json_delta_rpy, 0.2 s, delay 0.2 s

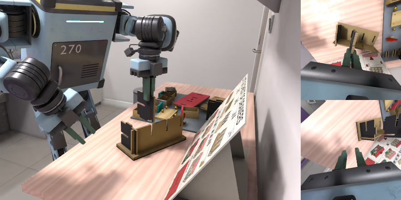R 529 -251 125, 5 57 -82, 8 81 58, 26. L 543 -27 188, 1 0 -100, 14 99 0, 5. Base. Camera 1037 -539 426, -65 68 -33, 72 70 3

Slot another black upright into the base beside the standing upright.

{"left": {"position": {"x": 0.0, "y": 0.1, "z": -11.0}, "rotation": {"roll": 0.1, "pitch": -0.2, "yaw": -0.2}, "grip": 0.00}}
